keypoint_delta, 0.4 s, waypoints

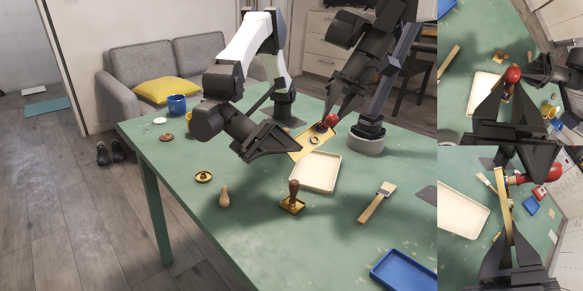R 152 318 519, 74 50 -45, -3 -65 -76, 8. L 208 252 505, -52 82 -24, -83 -42 36, 18. Camera 450, -3 51 86, 100 5 0

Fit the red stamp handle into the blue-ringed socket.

R500503501500496495500502503 L498503504511506495496497501
